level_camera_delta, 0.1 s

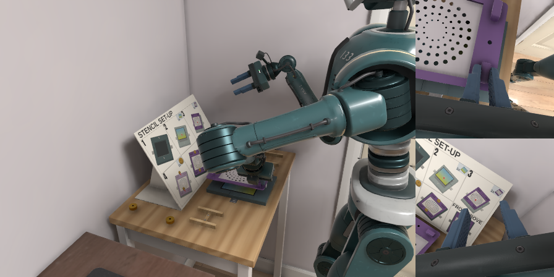R 94 353 1172, -91 41 10, -14 -52 84, 46. L 156 606 897, 25 81 53, 91 -1 -41, 13. Base. Camera 674, -2 44 90, 100 4 0

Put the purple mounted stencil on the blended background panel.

R500500500 L495501490500500500487 B500500500
